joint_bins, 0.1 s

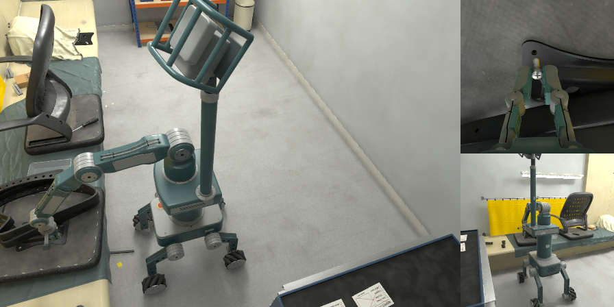R joints -2 87 53 0 40 92, 642 27 139, 0 0 -100, 100 0 0, 10. Base. Camera 170 864 1569, -27 -60 -75, -94 32 9

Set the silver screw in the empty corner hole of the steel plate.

129 130 130 128 120 127 26 128 128 128
